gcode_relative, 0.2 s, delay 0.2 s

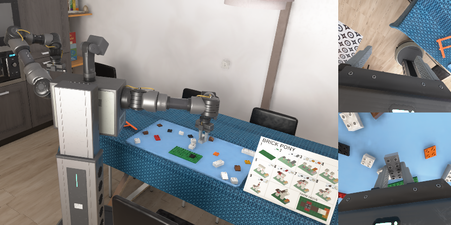R 332 -628 71, 1 -1 -100, -52 -85 1, 30. L 444 389 311, 0 0 -100, 0 -100 0, 110. Base. Camera -1428 -602 1025, 91 10 -41, 14 -99 7

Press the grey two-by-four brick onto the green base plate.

T1 G91 G1 X-23.4 Y48.3 Z-2.3 A-0.1 B-0.3 C2.2 S19.6
